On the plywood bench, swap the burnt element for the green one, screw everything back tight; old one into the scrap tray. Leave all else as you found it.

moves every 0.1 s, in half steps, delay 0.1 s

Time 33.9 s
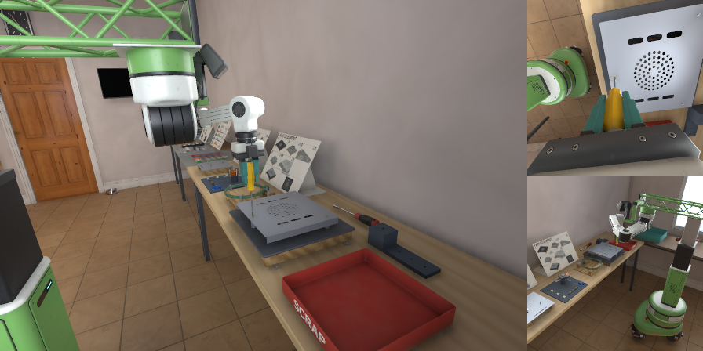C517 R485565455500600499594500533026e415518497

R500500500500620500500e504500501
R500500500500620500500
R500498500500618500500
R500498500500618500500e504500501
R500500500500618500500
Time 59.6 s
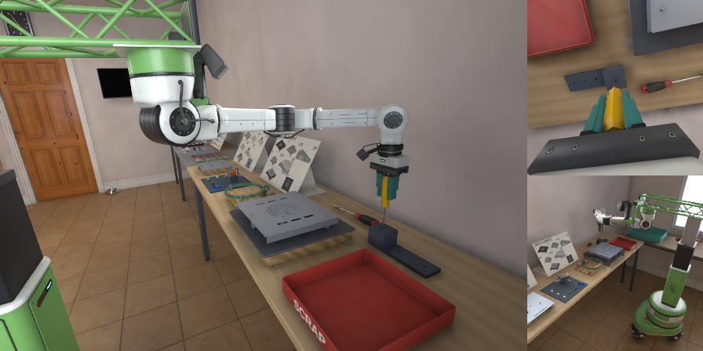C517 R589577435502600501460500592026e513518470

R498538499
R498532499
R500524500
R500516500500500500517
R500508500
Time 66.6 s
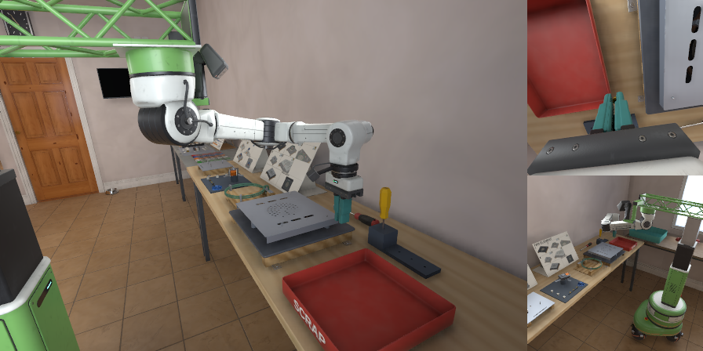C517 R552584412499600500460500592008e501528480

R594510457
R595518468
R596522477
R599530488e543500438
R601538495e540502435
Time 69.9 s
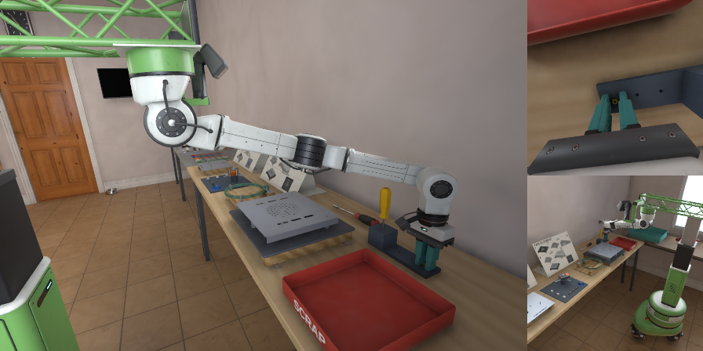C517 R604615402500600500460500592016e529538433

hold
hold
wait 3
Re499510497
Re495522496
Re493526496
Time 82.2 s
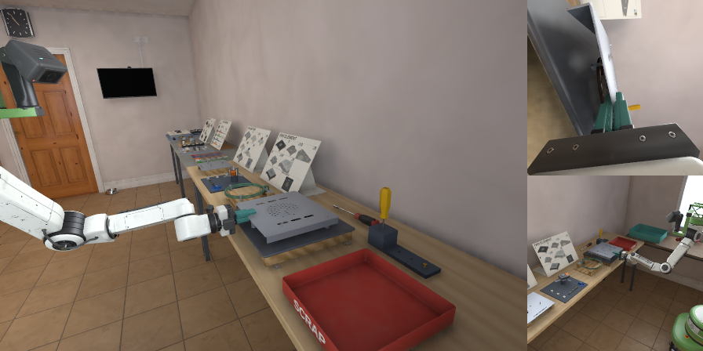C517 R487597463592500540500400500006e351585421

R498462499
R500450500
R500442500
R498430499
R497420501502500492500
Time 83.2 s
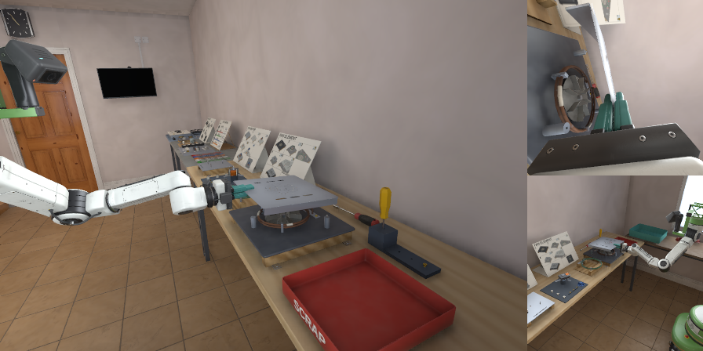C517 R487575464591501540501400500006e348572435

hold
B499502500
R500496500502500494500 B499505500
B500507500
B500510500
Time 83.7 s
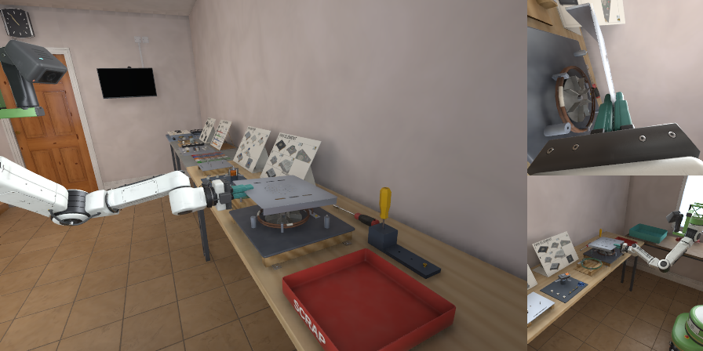C517 R486575464591500540501400500006e347572435

B500514500
B500518500
R500496500 B499521499
B499523499
B500526500
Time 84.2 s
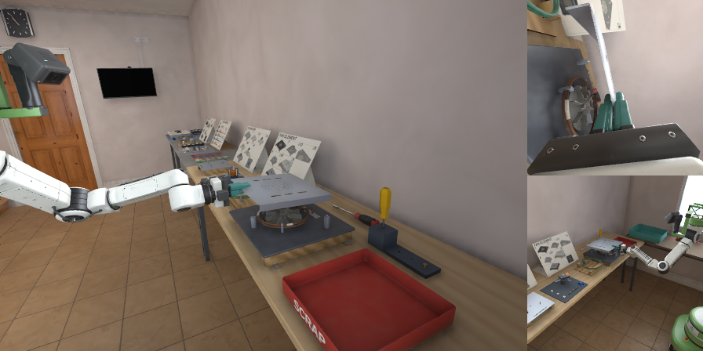C517 R482575473592500540501400500006e343573445

B500530500
B499533499
B499535499
B499537500
B499540500
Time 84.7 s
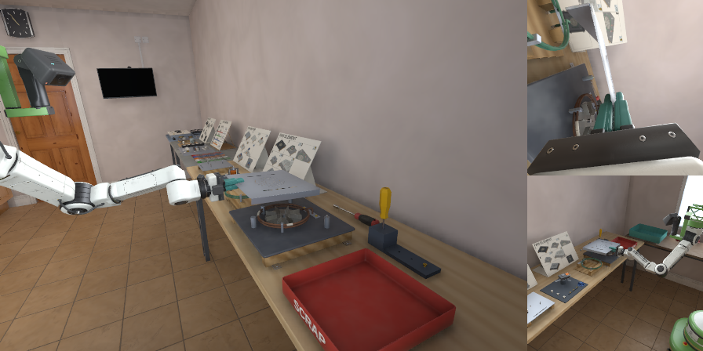C517 R476575487592500540500400500006e337573458

B499542499
B499545499
B499547499
B499549499
B499551500
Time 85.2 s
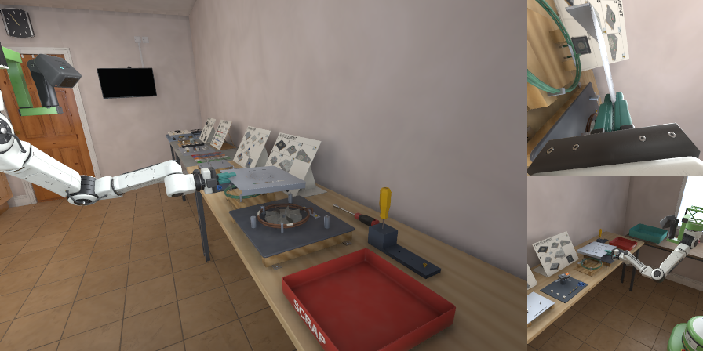C517 R466575508592500540500400500006e327573479

B499552500
B499554499
B499556499
B499557499
B498557499
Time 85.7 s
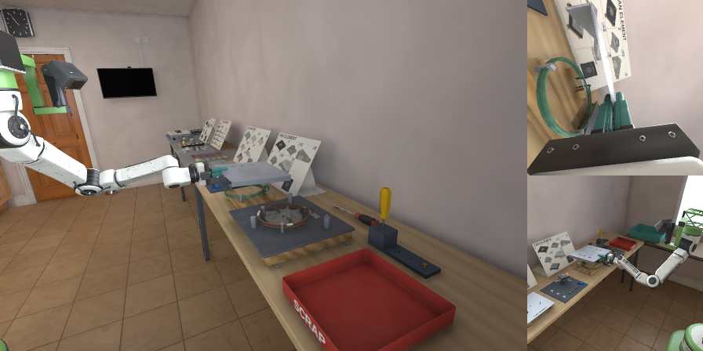C517 R454575534592500540500400500006e315573506

B498558499
B499560499
B499560499
B499560499
B499561499
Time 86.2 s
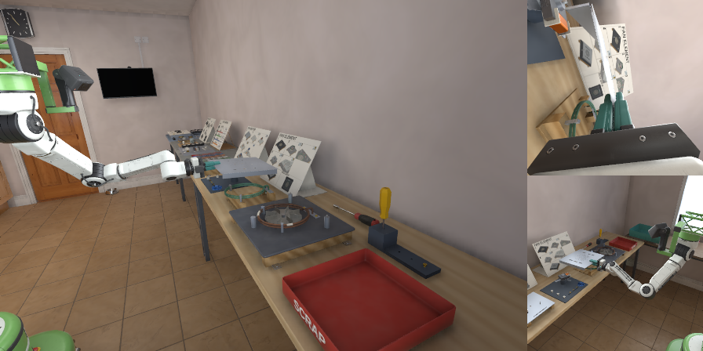C517 R441575563592500539501400500006e302573535

B499561499
B498560499
B498560499
B499560499
B499559500
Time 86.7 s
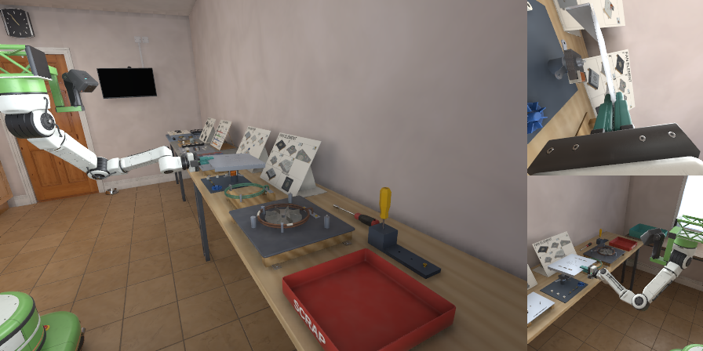C517 R426575596592500539500400500006e286573572

B499558500
B499557499
B499556499
B499555499
B499554499
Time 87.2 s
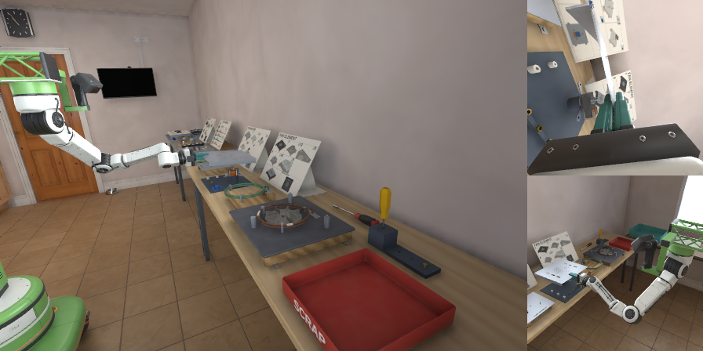C517 R414575621592500539500400500006e275573595

B499552499
B498550499
B498548499
B499546500
B500543500
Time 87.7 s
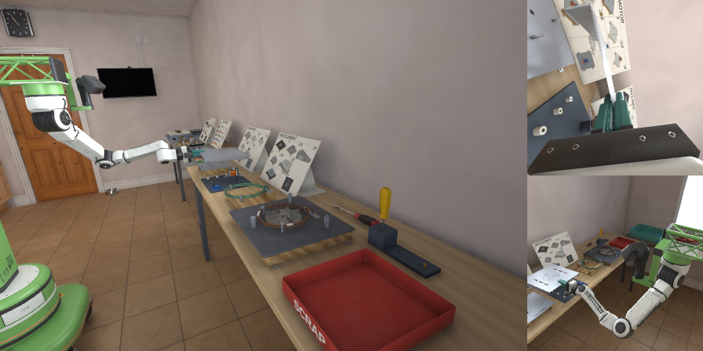C517 R403575646592500538500400500006e264573620

B499541499
B499539499
B499536500
B499534500
B499531499
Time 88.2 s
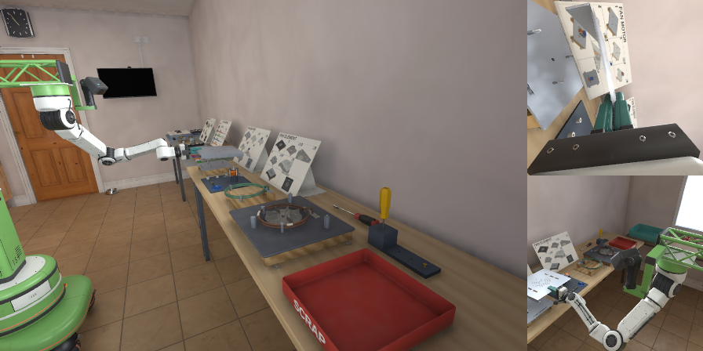C517 R394575667592500538501400500006e255573641

B500528499
B500525500
B499522500
B499519500
B500516500
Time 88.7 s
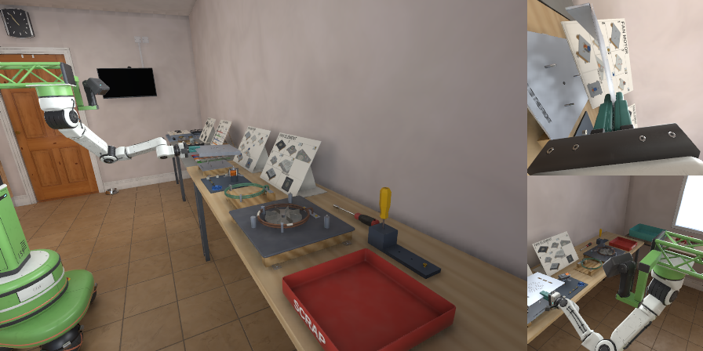C517 R388575680592500538500400500006e249573654

B500513500
B500509499
B500506499
hold
hold
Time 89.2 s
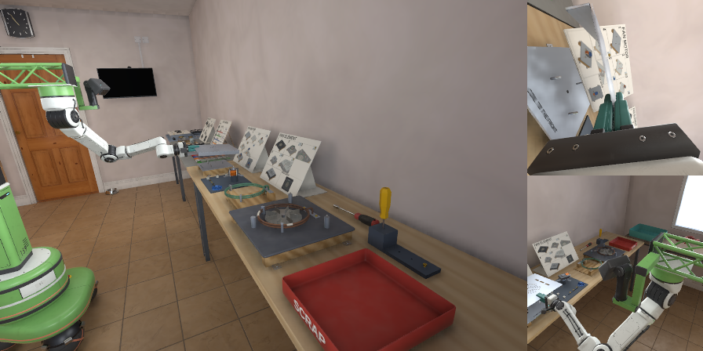C517 R386575685593500538501400500006e247573660

hold
hold
R489538513501498496500
R479578525500496494500
R481590521499496496500
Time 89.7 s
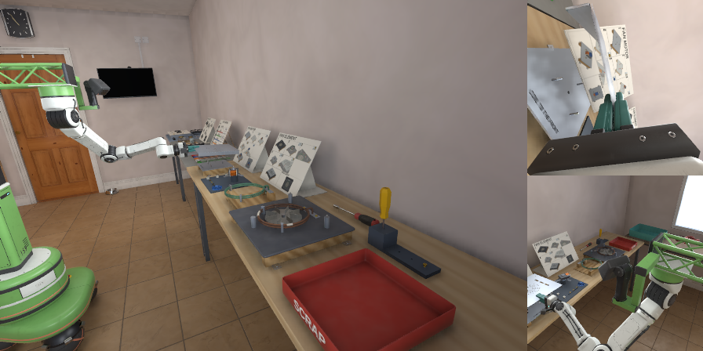C517 R385578687592500538500400499006e246574659

R491576510
R497560503
R498546499
R498532499
R498526499
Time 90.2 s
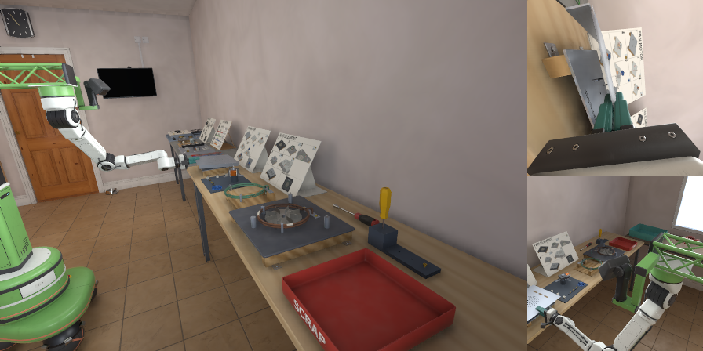C517 R383598690592500540500400500006e247584648

R498518499
R500510500499498502512
R500504500
hold
hold
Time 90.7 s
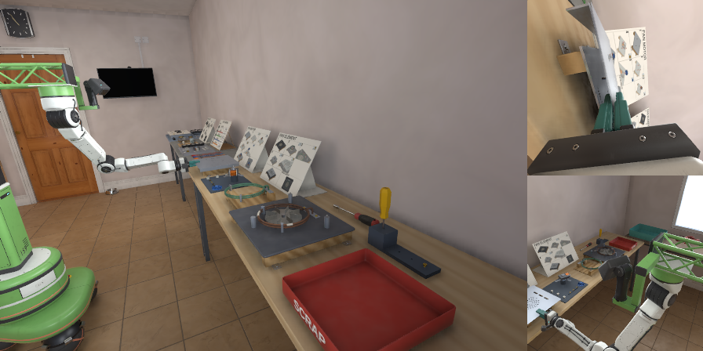C517 R383602690592500540500400500010e248586644

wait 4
R497500501
hold
hold
hold
R478498491
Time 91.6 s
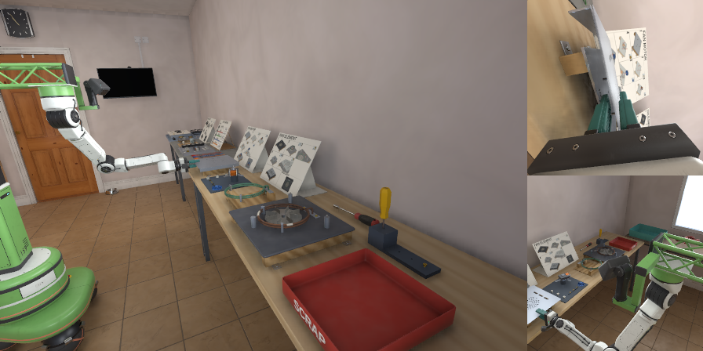C517 R382602690592500540500400500018e248586644

R458498482
R448500479
R451494477
R456462475501500503500
R463432471504502508500
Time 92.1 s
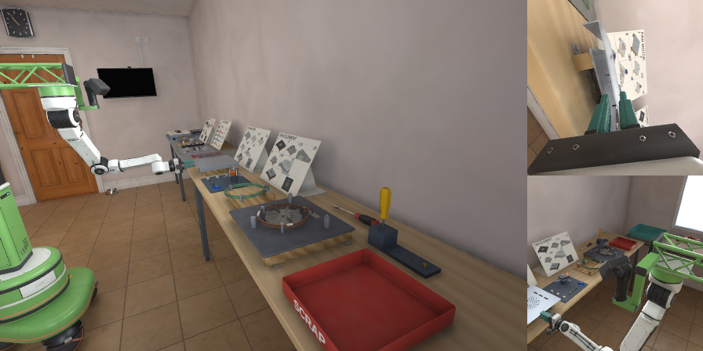C517 R373602686591500540500400500018e237588642

R482434458512504521500
R502452444519504533500
R513464435522506541500
R516466432524510544500
R516468432523512545500
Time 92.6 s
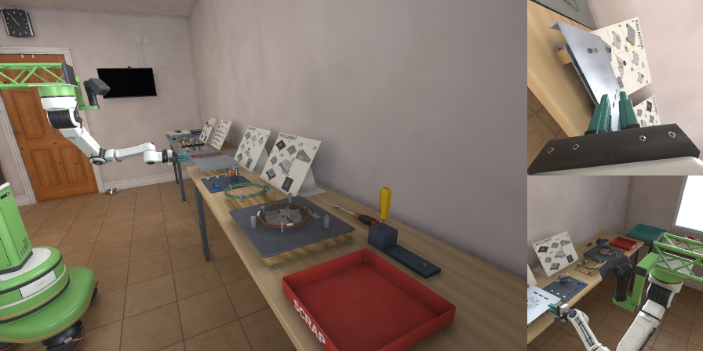C517 R369588673591516539522403488018e232573660

R516468432523514545500
R516466432524516544500
R518466432522520543500
R516468432520522542500
R516468432520522542500
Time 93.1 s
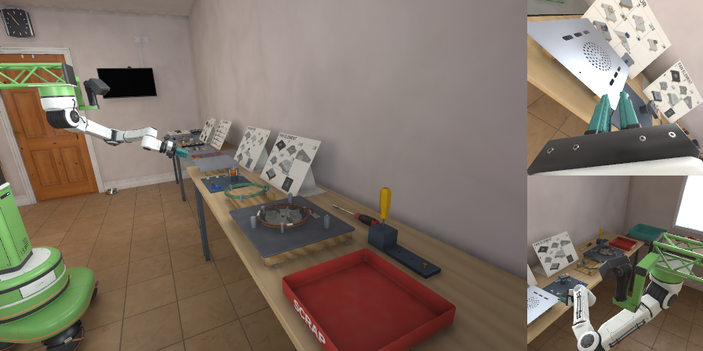C517 R373580655584544533554425463018e252545677

R516468432518526542500
R516466432516528541500
R514466433515530539500e575436483
R514466431515532539500e569460476
R512468430513534538500e568450474
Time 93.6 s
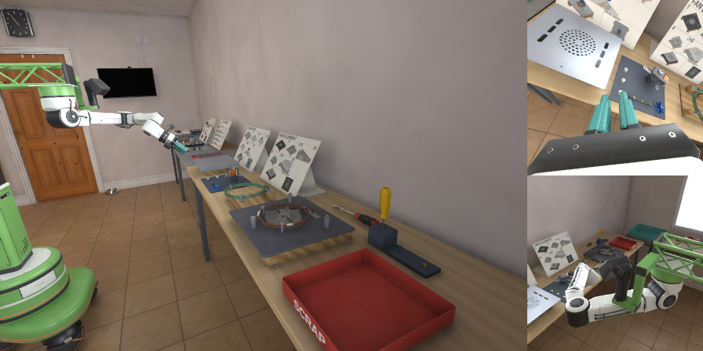C517 R378571637569568524565456438018e275520678

R512466430511534537500
R512466430508536534500
R512464430506538533500
R512464430504540533500
R511466434503538530500
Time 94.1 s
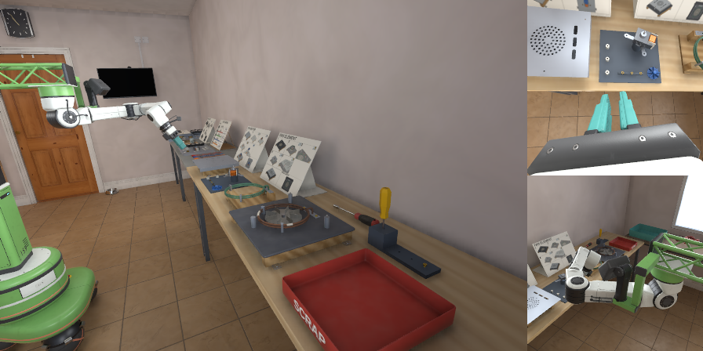C517 R381562619549587511550483415018e293507669

R505478458500524519500
R501492485500508506500
R500500500
hold
hold
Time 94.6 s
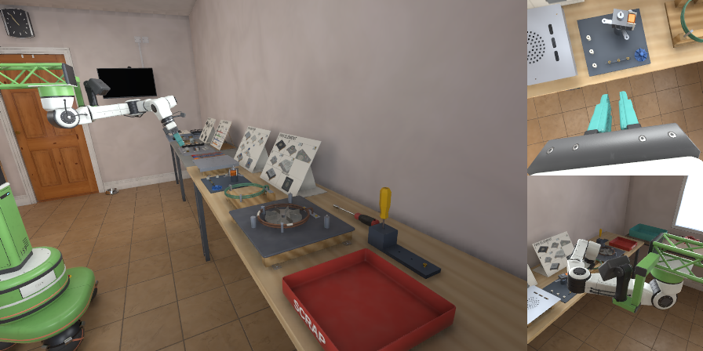C517 R383557609537593505536490407018e301503663

hold
R499500502
hold
R499500502
hold
R500500500
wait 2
B502497500
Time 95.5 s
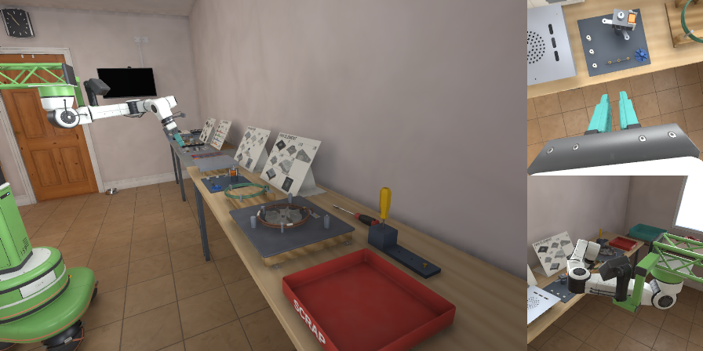C517 R383558610537593505536490407018e300504663

B504492500
B505488500
B507485500
B509481501
B510477501
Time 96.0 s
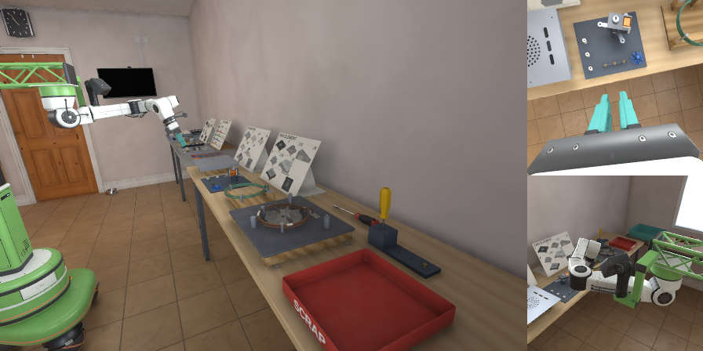C517 R389558605537593505536490407018e306504658

B512473500
B514469500
B516466501
B517463501
B518459500
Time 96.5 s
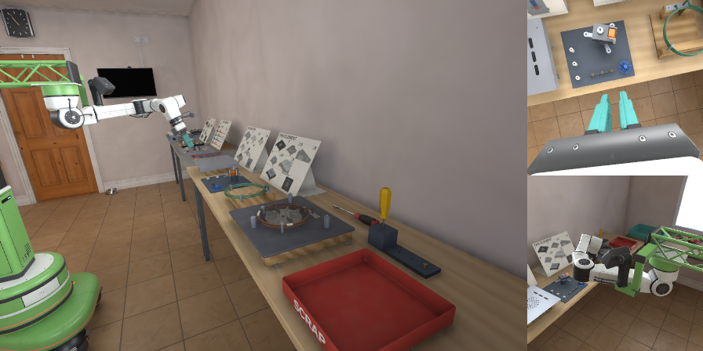C517 R401558593537593505537490407018e317504648

B520456500
B522453501
B523450501
B523447501
B525445501
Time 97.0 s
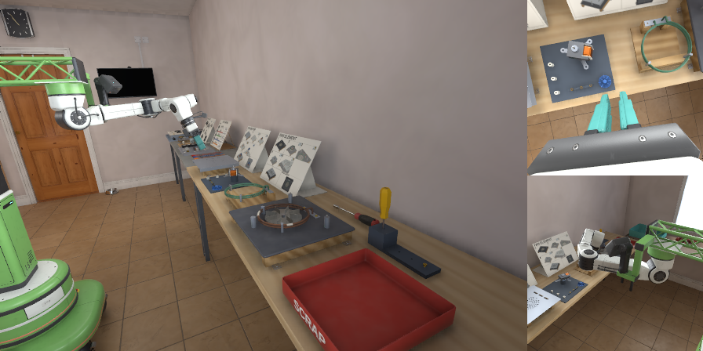C517 R421558574537593505537490408018e337504630

B526443501
B527441501
B528439501
B528437501
B529436501
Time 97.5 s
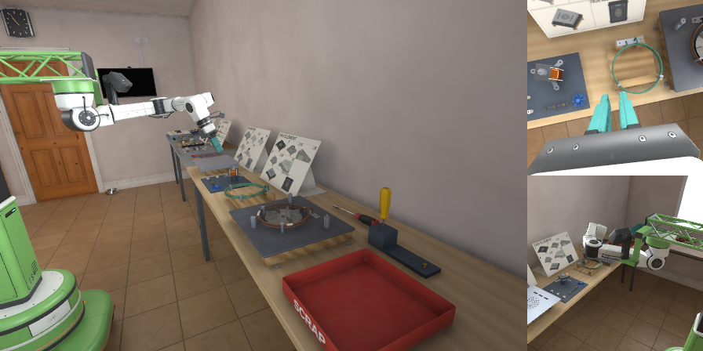C517 R450558548537593505537490408018e368504601

B530435501
B530434501
B530433501
B531433501
B531433501
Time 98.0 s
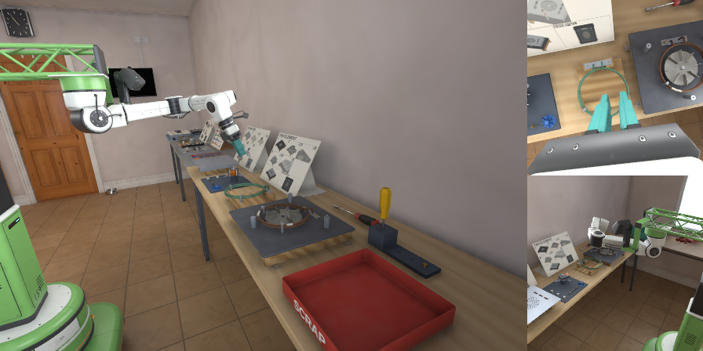C517 R477558525537593505538490408018e391504580

B530432501
B530432501
B531433500
B531434501
B530435501
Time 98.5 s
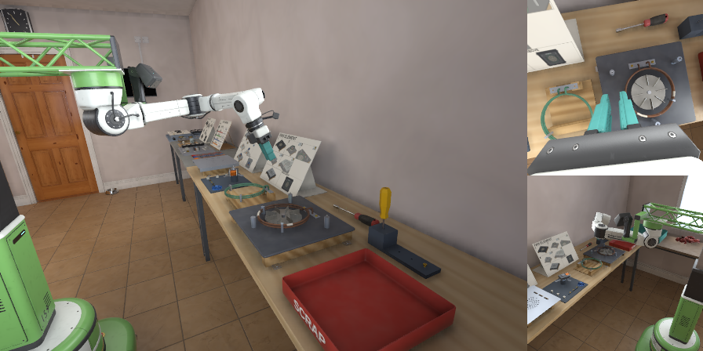C517 R507558498537593505538490408018e421504553

B529436501
B528438501
B527439501
B527441501
B526443501
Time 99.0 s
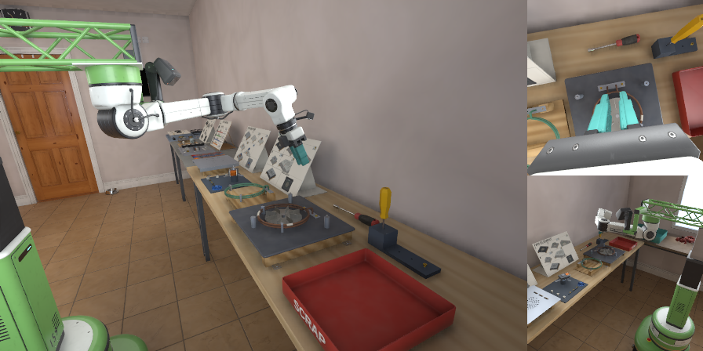C517 R535558473537593505538490408018e449504527

B525445500
B524448500
B522451501
B521453501
B520456501
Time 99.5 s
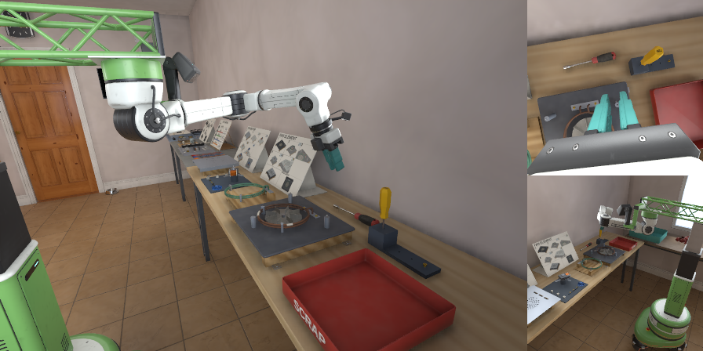C517 R559558452537593505538490408018e473504506

B519460501
B517463500
B515466500
B514469501
B512473501
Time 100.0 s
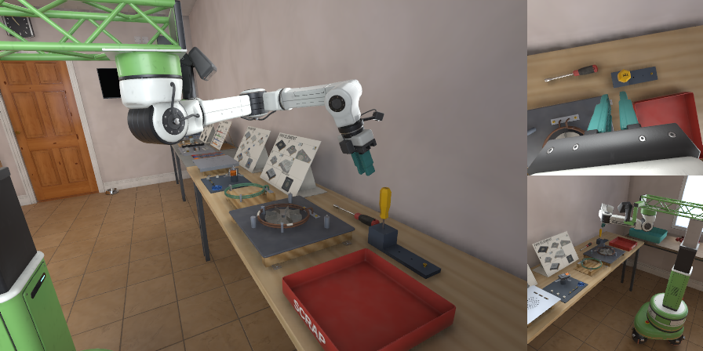C517 R576558437537593506539490408018e491504490

B510477500
B509481500
B507485500
B505489500
B503493500
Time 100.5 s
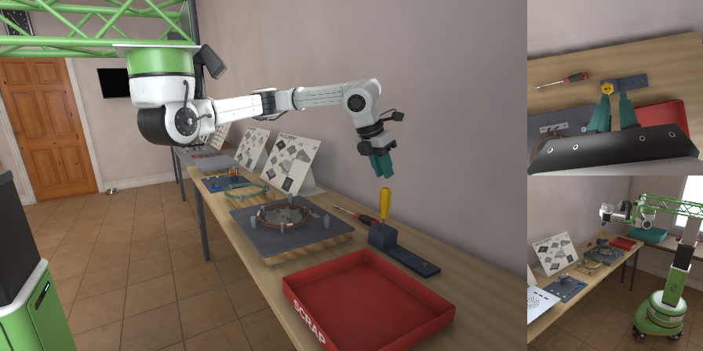C517 R585558429537593506539490408018e501504481

hold
hold
hold
hold
hold
R503508509498500514530
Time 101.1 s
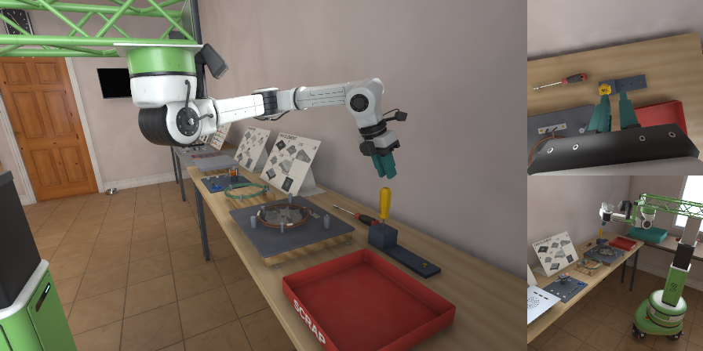C517 R586558428537593506539490408018e502504480

R507518517496500530500
R508522520496500537500
R506522519494500536500
R506524519496502532500
R506532515495502528500
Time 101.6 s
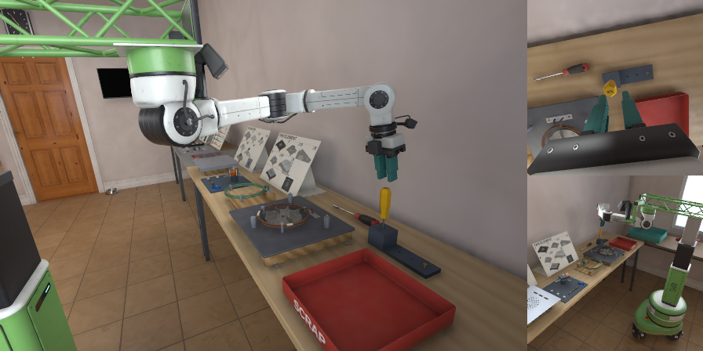C517 R587562433514599502540496409031e509506475

R504550508498500518500
R501570504e510534489
R499580502e501534498
R500578500
R500560500
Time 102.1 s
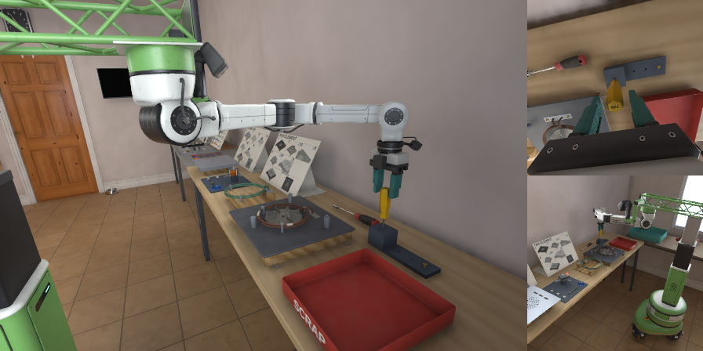C517 R588580435500600500540500408048e513516469

R500532500
R500516500
R500508500
R500502500
hold
